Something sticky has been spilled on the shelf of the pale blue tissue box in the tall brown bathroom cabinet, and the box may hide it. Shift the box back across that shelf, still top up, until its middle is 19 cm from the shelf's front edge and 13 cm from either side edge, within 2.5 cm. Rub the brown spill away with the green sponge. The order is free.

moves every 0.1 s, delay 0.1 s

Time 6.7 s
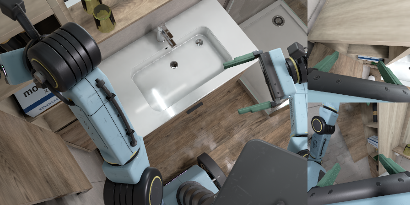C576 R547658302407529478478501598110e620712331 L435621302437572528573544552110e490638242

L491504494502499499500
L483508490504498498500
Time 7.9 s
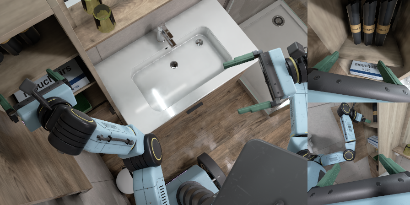C576 R547658302407529478478501598110e620712331 L424658301432544559573528563110e491702264

L502555502506505496500e487559484
L501555502505504494500e487554480
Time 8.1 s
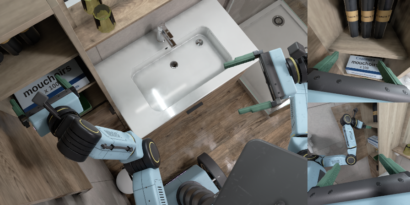C576 R547658302407529478478501597110e620712331 L425670302436543564576523561110e488715261

L501556502503504493500e485551475
L501556502502504491500e485547472
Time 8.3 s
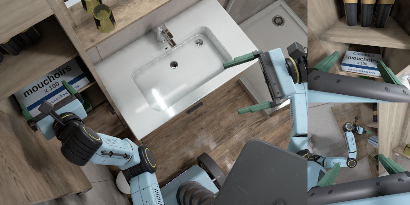C576 R547658302407529478478501597110e620712331 L425682302440544567579518559110e485727256

L500556501501503490500e488541472
L500554501500502489500e499533477
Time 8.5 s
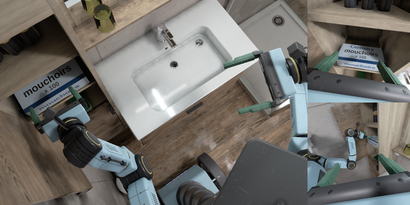C576 R547658302407529478478501598110e620712331 L425695302445547568581511558110e483736249

L500551502499502489500
L501539501499502491500
